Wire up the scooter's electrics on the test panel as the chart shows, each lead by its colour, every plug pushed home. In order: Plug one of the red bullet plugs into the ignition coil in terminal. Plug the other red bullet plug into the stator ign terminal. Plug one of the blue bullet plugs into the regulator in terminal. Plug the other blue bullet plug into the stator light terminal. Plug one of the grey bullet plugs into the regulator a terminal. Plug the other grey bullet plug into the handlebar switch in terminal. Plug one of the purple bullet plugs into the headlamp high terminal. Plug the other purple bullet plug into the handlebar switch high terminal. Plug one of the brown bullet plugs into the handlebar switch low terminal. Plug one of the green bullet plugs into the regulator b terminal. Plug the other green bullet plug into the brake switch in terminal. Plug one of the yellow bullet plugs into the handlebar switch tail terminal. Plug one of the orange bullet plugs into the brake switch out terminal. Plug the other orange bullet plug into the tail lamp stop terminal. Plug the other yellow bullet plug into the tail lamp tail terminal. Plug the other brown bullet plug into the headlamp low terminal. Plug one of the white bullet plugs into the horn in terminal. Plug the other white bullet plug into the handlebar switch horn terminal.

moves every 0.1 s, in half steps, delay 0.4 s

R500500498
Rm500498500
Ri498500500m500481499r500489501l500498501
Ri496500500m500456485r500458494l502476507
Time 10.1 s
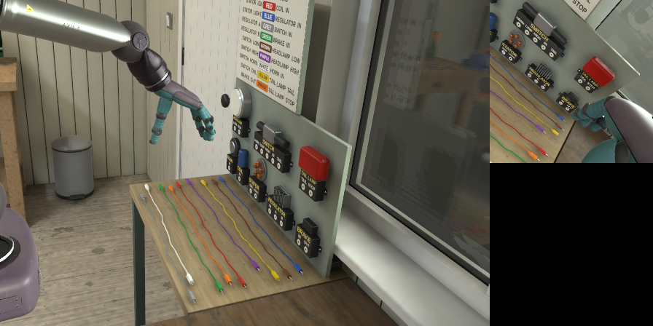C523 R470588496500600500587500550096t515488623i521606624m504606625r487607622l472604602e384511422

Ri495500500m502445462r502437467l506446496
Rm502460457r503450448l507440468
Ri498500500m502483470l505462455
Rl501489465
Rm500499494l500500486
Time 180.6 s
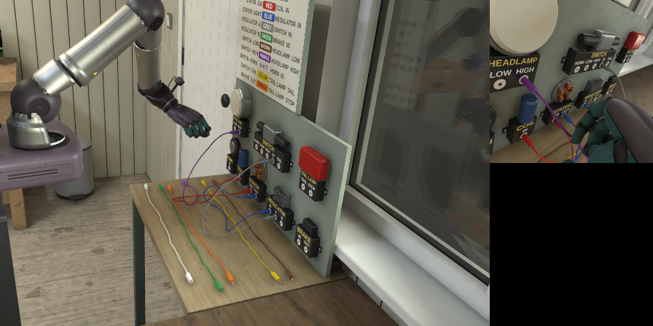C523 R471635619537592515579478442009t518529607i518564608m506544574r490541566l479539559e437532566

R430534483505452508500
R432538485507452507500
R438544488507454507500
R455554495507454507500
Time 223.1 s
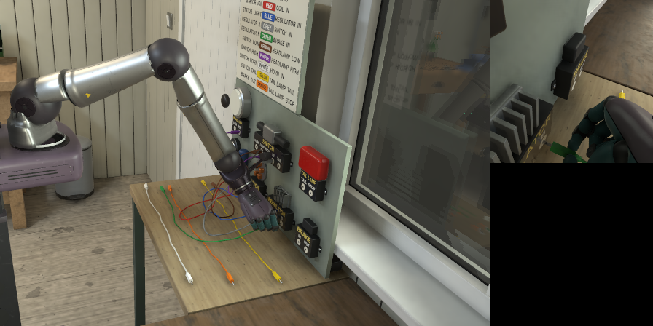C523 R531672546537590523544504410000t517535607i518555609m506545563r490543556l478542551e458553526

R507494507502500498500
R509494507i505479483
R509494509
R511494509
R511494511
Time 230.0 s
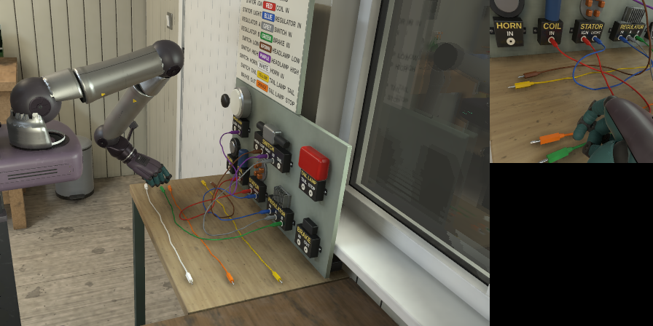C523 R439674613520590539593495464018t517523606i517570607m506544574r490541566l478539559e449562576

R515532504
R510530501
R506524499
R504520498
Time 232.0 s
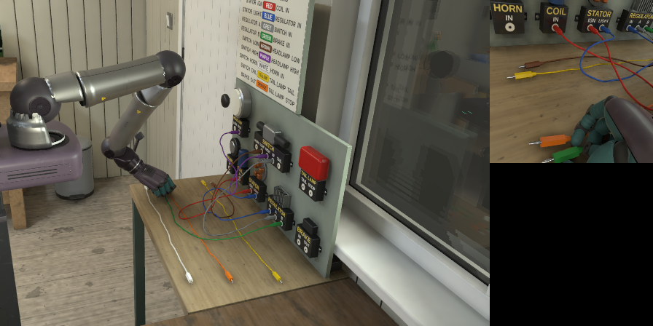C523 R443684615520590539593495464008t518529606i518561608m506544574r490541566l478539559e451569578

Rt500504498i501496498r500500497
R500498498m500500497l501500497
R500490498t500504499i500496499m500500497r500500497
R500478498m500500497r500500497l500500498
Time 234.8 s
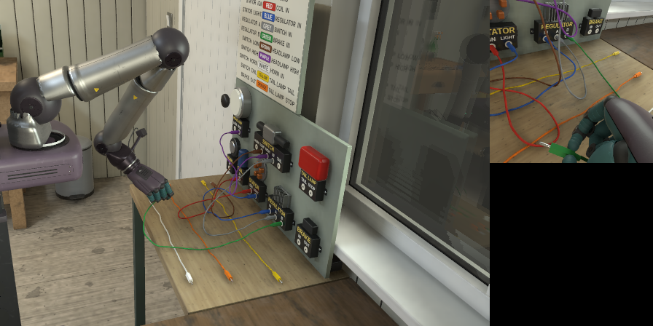C523 R450667569526590534583497444001t518534607i519555609m507545563r490543556l478542551e455549546

R552490368500520502500
R552490368500520502500
R552490368500520502500
R553490370498520502500
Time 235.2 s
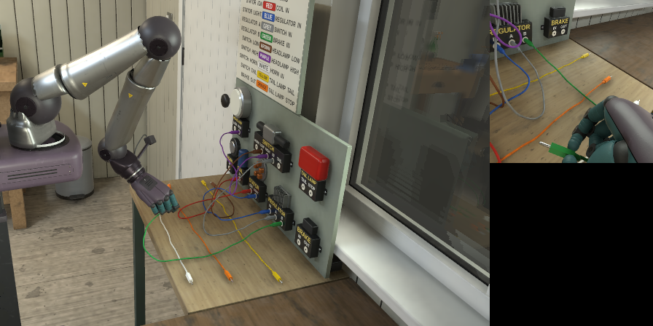C523 R458665547528591531576499435001t518534607i519555609m507545563r490543556l478542551e452541527

R555490372498520502500
R568492380498520502500
R581496393500520502500i501495496m500500499
R602502423500520502500t500506497i501493496
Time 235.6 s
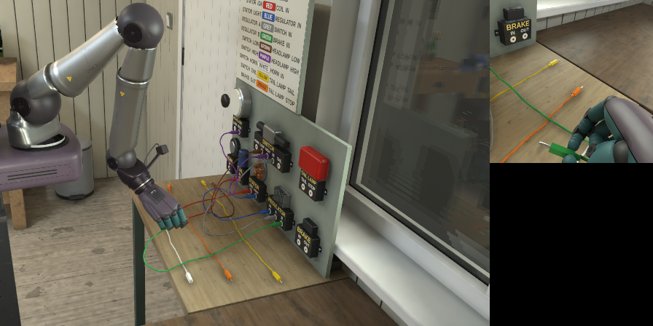C523 R467664525530591528568500427001t518534607i519555609m507545563r490543556l478542551e444533513

R618508453500520504500t501507496i502492495
R628514496498520504500t501509496
R630516528498520502500t501510495i502491494
R626520553498520502500t501511495i502489493
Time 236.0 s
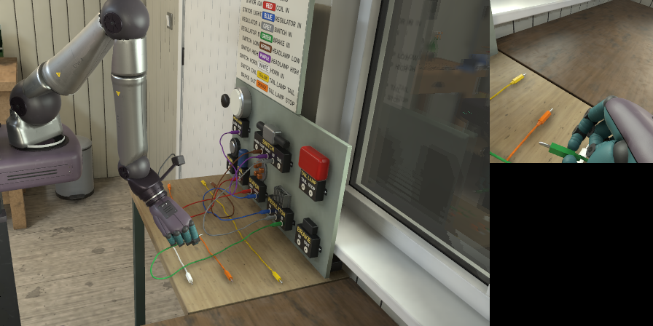C523 R478663505532592524560500420001t518534607i519555608m507545563r490543556l478542551e438530507

R621520564498520502500t501511494e555548635
R611520565500518502500e545554638
R601518560500516502500e533558643
R592516553500514500500e525562626
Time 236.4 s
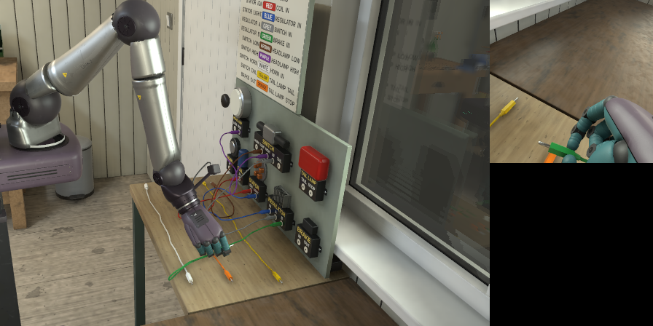C523 R502665502533592520549502413000t518535606i519555608m507545562r490543556l478542551e447535521

R587516547500514500500e523560582
R576518538500512500500t500509496i502490493l501500499
R559518528t500505498i502493496r500501499
R540512518t500504498i501494496
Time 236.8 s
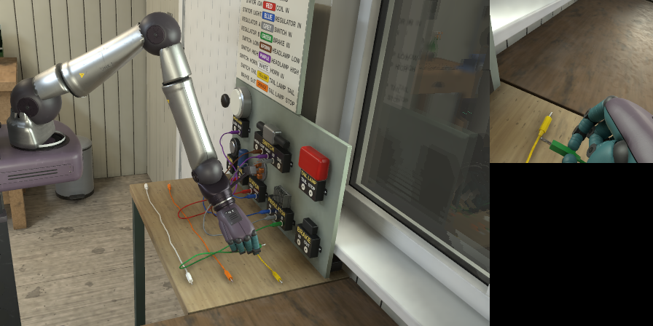C523 R518669510533593517541502409000t518535606i519555608m507545562r490543556l478542551e452541538

R521506510500502500500t500504498
hold
hold
hold
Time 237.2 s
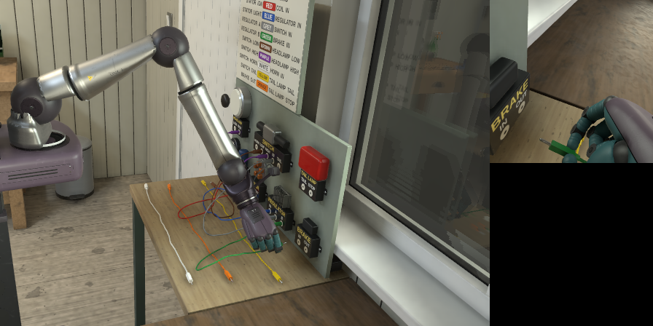C523 R532672517534593515535502406000t518535606i520555609m507545562r490543556l478542551e456550547

hold
hold
hold
R496498500
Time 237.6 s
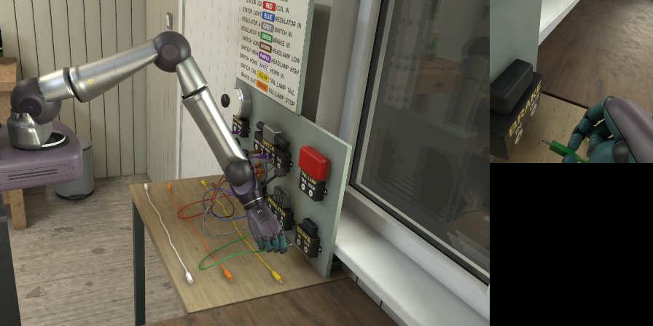C523 R535673519534593515534502406000t518535606i519555608m507545562r490544556l478542550e457552545

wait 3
R507500505498492498500
R515500510496486496500
R522500514496486496500
R521498512
R519498508498496498500
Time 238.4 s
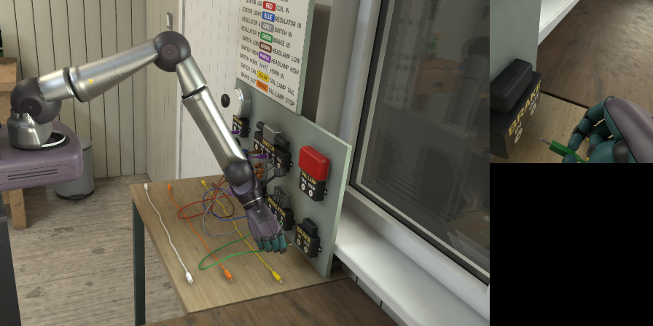C523 R534672519534593515534502406000t518535606i519555608m507545562r490544556l478542550e456552545

R515498506
R511498505
R509498505
R504496504
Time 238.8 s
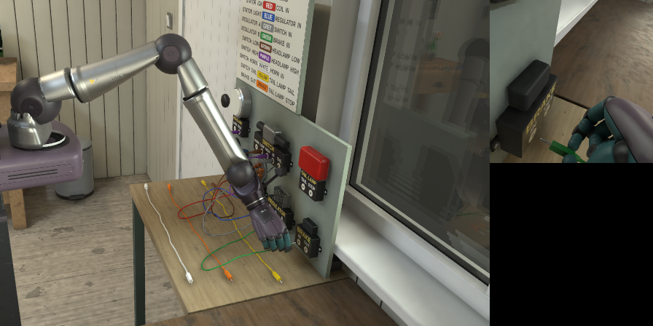C523 R538673521534593515540500408000t518535606i519555608m507545562r490544556l478542550e457553547

R504494502
R502492502
R502490502
Rt500505498i501493495
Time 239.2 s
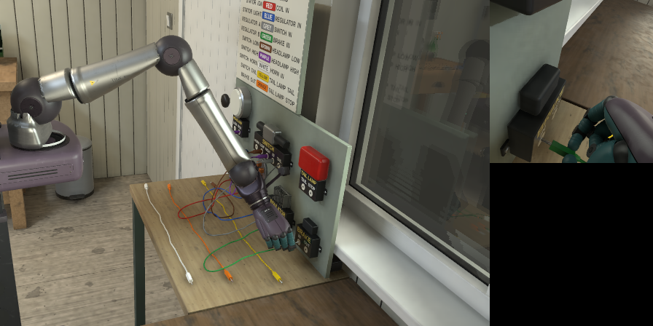C523 R540673522534593515541499409000t518535606i519555608m507545562r490544556l478542550e457554546

Rt501506497i502492494
R498496500t501508497i502491494
Rt501509496i502490493
Rt501510495
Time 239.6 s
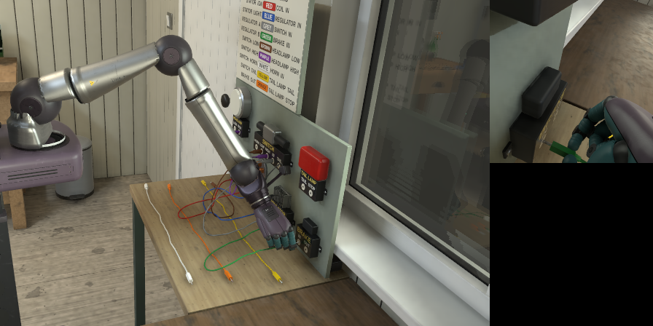C523 R540672522534593514541499409001t518534606i519555608m507545562r490544556l478542550e457554546

Rt501511495i502489492
hold
hold
Rt502508496i502492495
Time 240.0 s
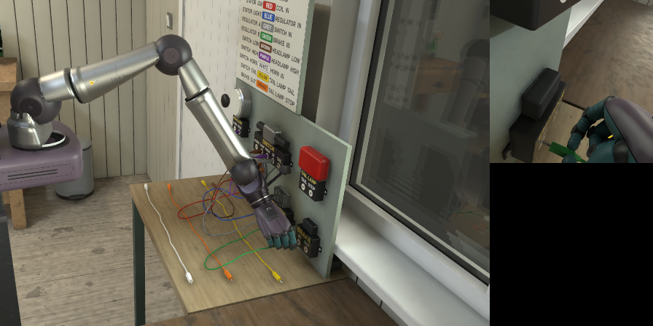C523 R540672522534593514540499409001t518534607i521555608m507545562r490544556l478542550e457554546

Rt502505498i501494497
hold
hold
R500498500
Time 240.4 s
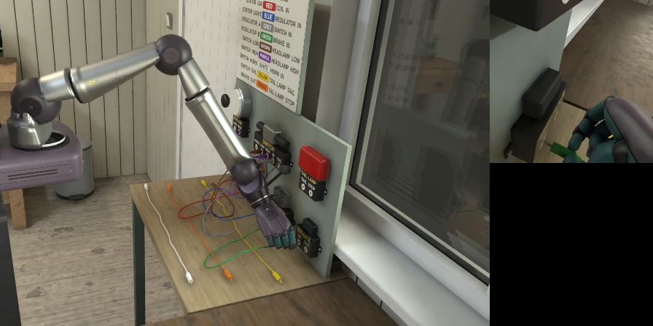C523 R540672522534593515541499409001t517534607i519555608m507545562r490544556l478542550e457554546

R502498502t502508496i502492495m500500501r500499500l500500501
R504498504t502510495i502490494
R506496503t502512493i502488492
R509496507t502515492i502486491
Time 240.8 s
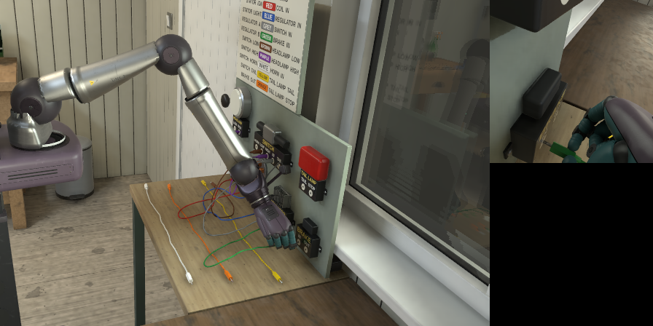C523 R540671522534593515541499409001t517534607i519555608m507545562r490544556l478542550e457554546

R511496509t503517490i503484489
R511496513t503519489i502483487m500500499
R511498511t504521487i504481486
R513496513t505522486i505481485r500501500
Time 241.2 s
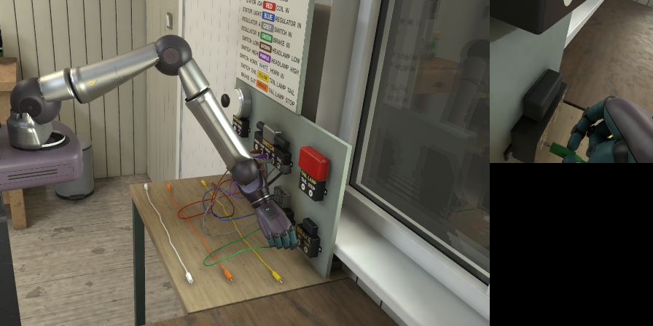C523 R541671522534593514540499409001t517534607i520555608m507545563r490543556l478542551e457554545

R516496514
R518496514
R518496516
hold
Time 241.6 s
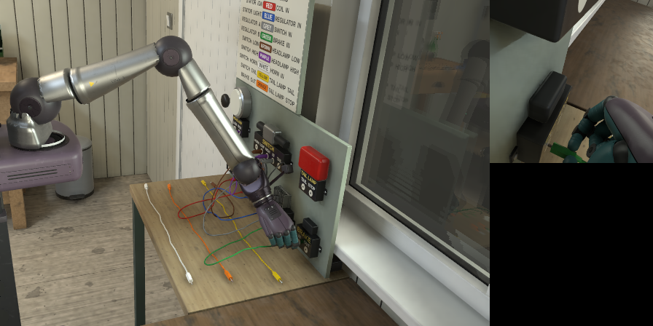C523 R542671523534593514540499408001t517534607i519555608m507545562r490543556l478542551e458554545

hold
hold
hold
hold
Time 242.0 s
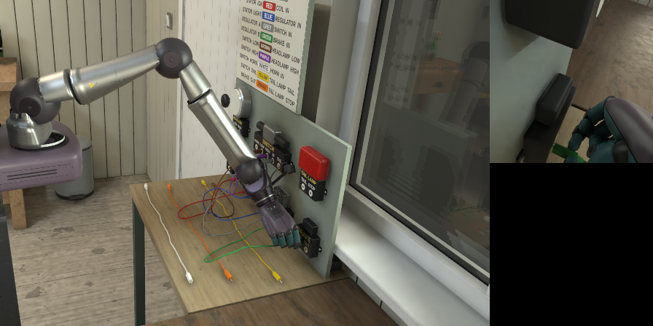C523 R544671523534593514540499408000t516535607i519555608m507545562r490543556l478542551e458555544

R503496506t506520487i504482487l500500499
R496498500500500500500t505514492i503487492
R494498499t502505498i501495498l501500500
Rt500499500i500501500l500500501
Rt500496501i500503500
Rt500494500i500505499
R496500498i499508499m500499505r500498504l501498503
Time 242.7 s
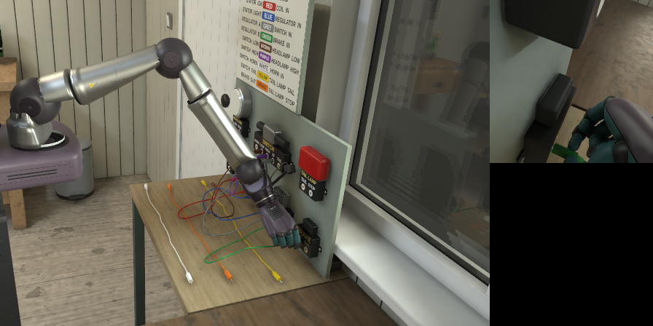C523 R544671523534593514540499408000t516535607i519555608m507545562r490543556l478542551e458555544

Rt501499499i499506500m500498507r500499504l501499503
Rt501501499i499503500m500499508r500499504l501498505
Rm500500506l500500503
Rm500500505r500497504l500500503
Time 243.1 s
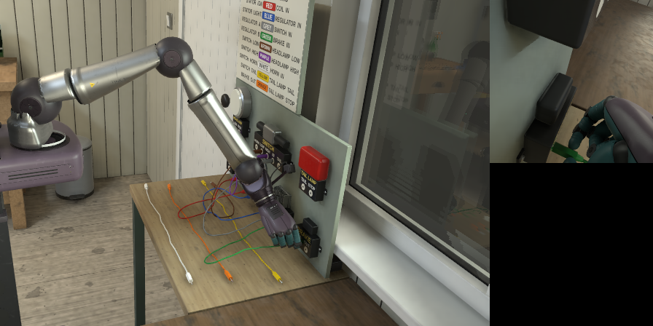C523 R543671524534593514540499408007t516530607i519559608m507545563r490543556l478542552e458555544

R496498498r500498504l500500502
R492492499
R487484495t500494500i499506500r500500502
R475474489t500491500i499509500l501500501e487472511
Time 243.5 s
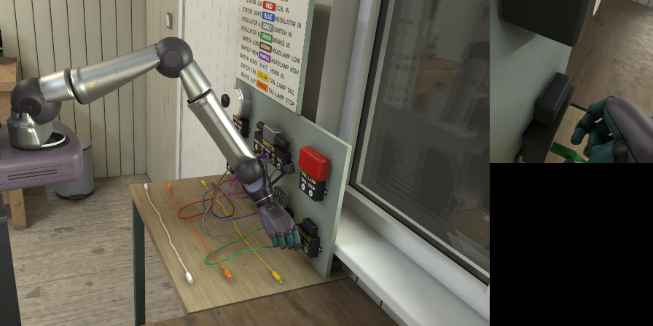C523 R543671523534593514540499408008t517530606i518563608m507543571r490542561l478540556e458555544

R462470480500502500500i499507500
R453470471500512500500l500499501
R450476467500524500500l500499501
R456484462500536500500
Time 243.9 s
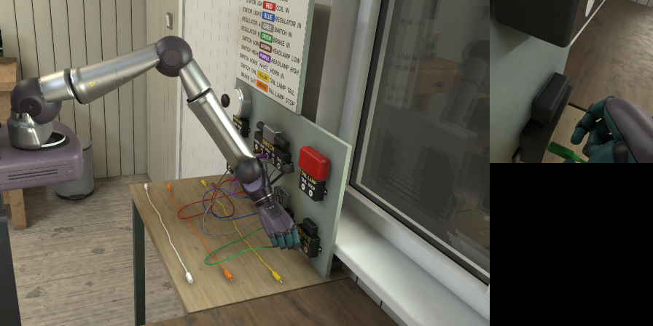C523 R542671523534593514540499408010t517529606i517565608m507543574r490540565l478540558e458554544

R460492460500542500500
R463498458500546500500
R463500458500548500500
R466500459502548500500
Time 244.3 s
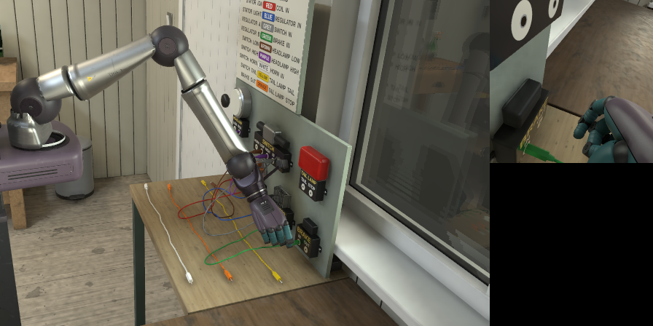C523 R536666519535593512535499406021t517522606i517572608m507543574r490540566l478539559e455548546

R465500457502548500500
R467504457502548500500
R471510459500546500500
R482522464500534500500
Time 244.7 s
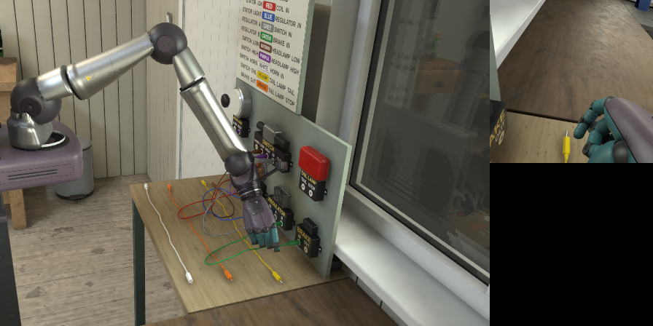C523 R530665512537593503511499401021t517522606i517572608m507543574r490540566l479539560e454547543

R495530472500520500500e517538494
R502528484
hold
hold
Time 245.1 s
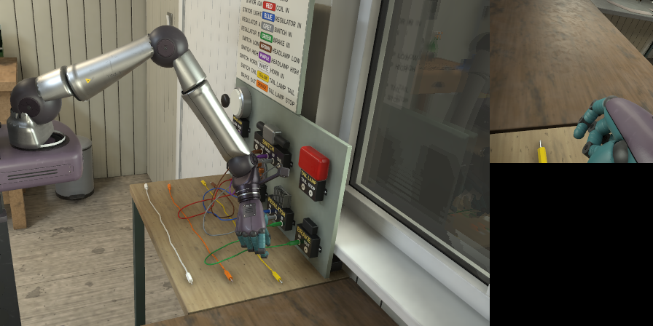C523 R525666504537593494483500401021t517522606i517572608m507543574r490540566l479539560e456548540

hold
hold
R510510501
R523524504
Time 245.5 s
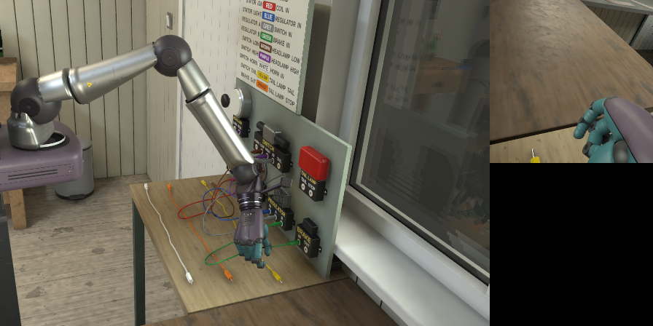C523 R525671501536593491475500403021t517522606i517572608m507543574r490540566l479539560e458553539

R533538507
R535546506
R527546507
R519544504
R508536503
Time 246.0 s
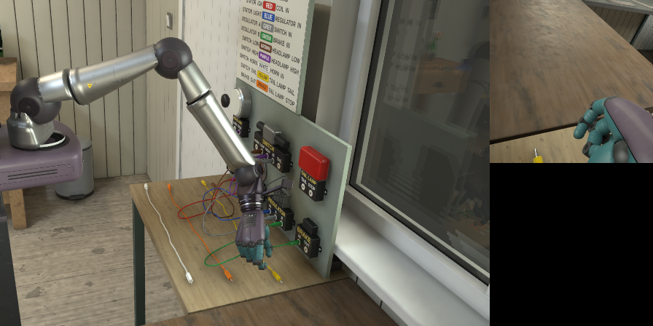C523 R526672501536593491475500403021t517522606i517572608m507543574r490540566l479539560e459555539

R504528502
R500520500
R500512500
hold
